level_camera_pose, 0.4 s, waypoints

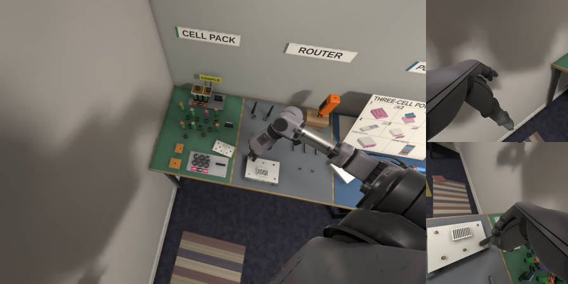R 191 831 267, 2 100 0, -84 1 -54, 2, tips 15 38 124, 21 56 125, 5 55 125, -11 41 60, -27 38 54. L -243 691 -222, 1 96 30, 92 11 -37, 96, tips 15 12 123, 26 -105 124, 5 -106 125, -16 -106 122, -40 -102 103. Base. Camera 960, 0 93 36, 100 0 0
R548708317502600500416501446002t500500500i500500500m500500500r500500500l500500500 L439673194501596530592511463096t500500500i500500500m500500500r500500500l500500500 B500500500

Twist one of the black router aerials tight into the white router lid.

R547708317501600500406501535000t502512496i500495498m500496498r500501497l500501497
